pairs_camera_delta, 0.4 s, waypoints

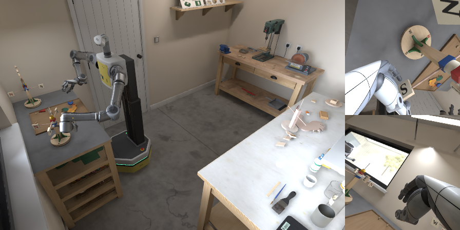R -1045 -235 2002, -37 91 -21, -34 -34 -88, 28, tips 15 29 134, 25 73 135, 7 73 135, -11 43 71. L -825 57 1681, -23 -59 78, 0 -80 -61, 38, tips 13 -14 128, 16 -89 130, 7 -47 80, -11 -43 71. Base. Camera 2081, 0 -81 -59

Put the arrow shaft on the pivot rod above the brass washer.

R: position x=-64 y=+56 z=+9 rotation rx=+11.0 ry=+11.3 rz=-9.3 grip=+1 thumb thumb_x=+0 thumb_y=-1 thumb_z=+0 index index_x=+0 index_y=+1 index_z=+0 middle middle_x=+0 middle_y=+1 middle_z=+0 ring ring_x=+0 ring_y=+0 ring_z=-1 | L: position x=+7 y=-2 z=-50 grip=+4 thumb thumb_x=-1 thumb_y=+2 thumb_z=+2 index index_x=+0 index_y=-2 index_z=+1 middle middle_x=+0 middle_y=+0 middle_z=+0 ring ring_x=+0 ring_y=+0 ring_z=+0
